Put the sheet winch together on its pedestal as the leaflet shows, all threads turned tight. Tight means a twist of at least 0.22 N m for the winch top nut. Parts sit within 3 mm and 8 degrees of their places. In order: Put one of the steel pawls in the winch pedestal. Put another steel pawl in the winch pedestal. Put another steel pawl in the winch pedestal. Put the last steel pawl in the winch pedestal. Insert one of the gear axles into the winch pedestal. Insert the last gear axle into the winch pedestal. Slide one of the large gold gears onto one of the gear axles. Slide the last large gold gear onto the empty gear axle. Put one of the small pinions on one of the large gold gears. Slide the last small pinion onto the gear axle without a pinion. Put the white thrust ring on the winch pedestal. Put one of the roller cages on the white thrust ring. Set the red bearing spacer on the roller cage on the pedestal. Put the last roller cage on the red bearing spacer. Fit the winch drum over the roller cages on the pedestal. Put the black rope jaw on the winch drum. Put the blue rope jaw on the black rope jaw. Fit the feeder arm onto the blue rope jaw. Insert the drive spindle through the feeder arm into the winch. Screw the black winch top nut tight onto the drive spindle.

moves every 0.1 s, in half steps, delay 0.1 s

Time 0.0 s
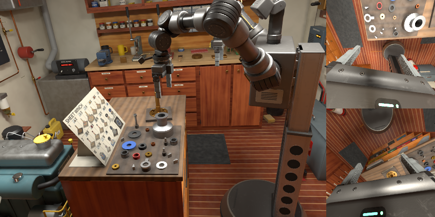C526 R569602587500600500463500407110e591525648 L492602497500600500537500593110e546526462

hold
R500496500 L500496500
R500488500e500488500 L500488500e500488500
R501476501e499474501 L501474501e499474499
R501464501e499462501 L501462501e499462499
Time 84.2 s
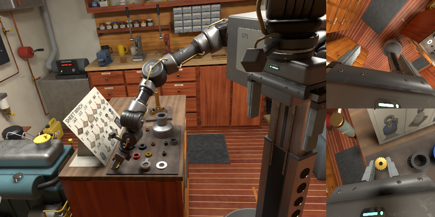C526 R425687484446584513523500597033e482585518 L545560342500600500461500592110e607484355

R522454556500522500500
R532456580500530500500
R540464595500534500500
R542470603501534499500
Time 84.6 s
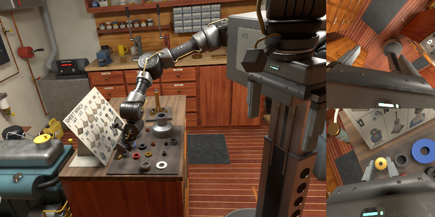C526 R430678497449584521539501592033e477579531 L545560342500600500461500592110e607484355

R542474603501532499500
R543478605501532499500
R545480606500532500500e499484569
R543484605500530500500e498470559
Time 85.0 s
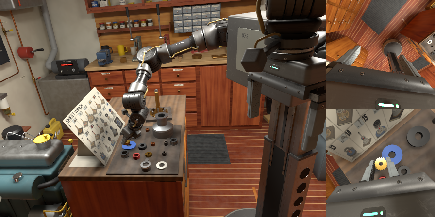C526 R439672519456584532559500581033e476576546 L545559342500600500461500592110e607484355

R545484606501530499500e500468558
R545486606501530499500e503470555
R545488606501530499500e507474560
R545490606500530500500e513482570
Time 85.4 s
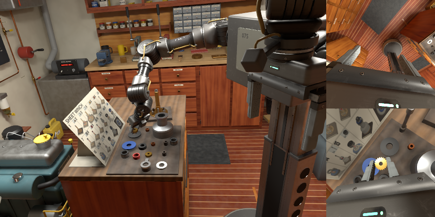C526 R448669541463584541575500566033e477569559 L545559342500600500461500592110e607484355

R546492605500530500500e519490576
R546492605501530499500e522490573
R546492605501530499500
R546494602500530500500
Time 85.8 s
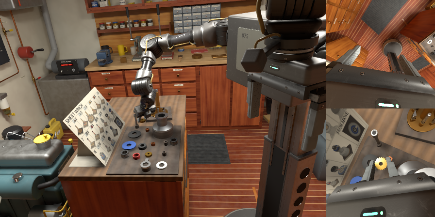C526 R458667566475584548589500546033e481567575 L545559342500600500461500592110e607484355

R546496602500530500500
R546498602500530500500
R545500600500530500500
R545502600500532500500
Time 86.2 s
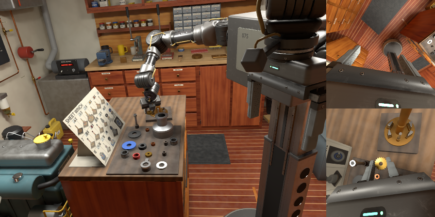C526 R466667585484584552596500528033e490565591 L545559342500600500461500592110e607484355

R542506595500532500500
R534508577501528499500
R528510559501522499500
R516514534500512500500
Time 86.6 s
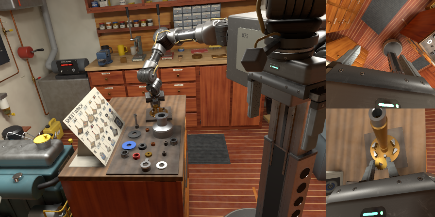C526 R475669605497584555600500505033e497565601 L545559342500600500461500592110e607484355

R508516517
R503510506
hold
hold
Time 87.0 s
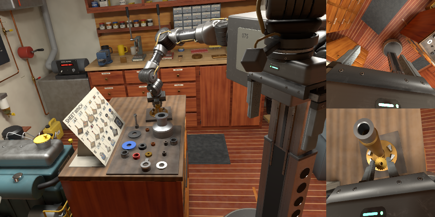C526 R476671607498584554600500504033e498566602 L545559342500600500461500592110e607484355

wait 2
R501502499
R501504499
R501506499
R499508499
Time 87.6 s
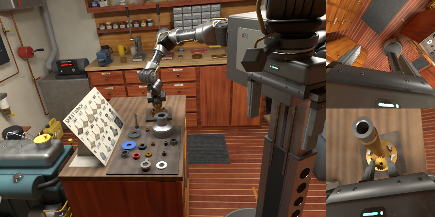C526 R476671607498584554600500504033e498567602 L545559342500600500461500592110e607484355

R500510500
R501512499
R501512499
R500510500
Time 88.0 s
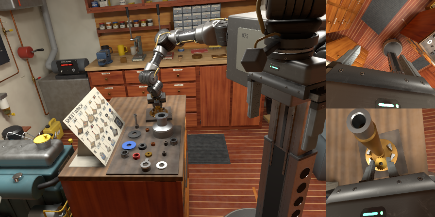C526 R476674607498584554600500504033e497568601 L545559342500600500461500592110e607484355

R500510500
R500510500
R500510500
R500510500
